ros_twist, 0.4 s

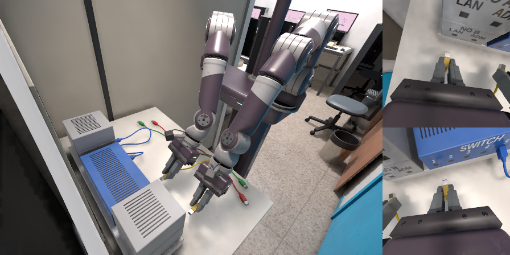R 529 88 865, 57 -4 -82, -6 -100 1, 13. L 527 231 863, 54 4 -84, 6 -100 -1, 13. Base. Camera 773 397 1377, -57 -54 -61, -74 66 11

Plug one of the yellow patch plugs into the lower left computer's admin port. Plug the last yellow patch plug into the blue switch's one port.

right_twist: {linear: {x: 0.014, y: 0.024, z: -0.007}, angular: {x: 0.00, y: 0.00, z: 0.10}}
right_gripper: {position: 0.000}
left_twist: {linear: {x: 0.005, y: -0.005, z: -0.004}, angular: {x: 0.00, y: 0.01, z: -0.12}}
left_gripper: {position: 0.000}
cmd_vel: {linear: {x: 0.000, y: 0.000}, angular: {z: 0.000}}
